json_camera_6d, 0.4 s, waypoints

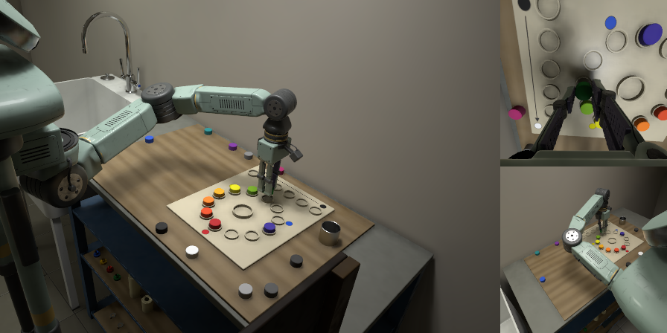R 54 53 1119, -9 86 50, -64 34 -69, 28. Base. Camera 678, 9 -86 -51
{"arm": {"position": [0.054, 0.053, 1.119], "rotation": [0.763, 0.383, -0.520, -0.640, 0.336, -0.691], "gripper": 0.028}, "base": [0.000, 0.000, 0.000]}

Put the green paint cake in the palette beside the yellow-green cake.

{"arm": {"position": [0.054, 0.073, 1.130], "rotation": [0.763, 0.384, -0.519, -0.639, 0.336, -0.692], "gripper": 0.020}, "base": [0.000, 0.000, 0.000]}
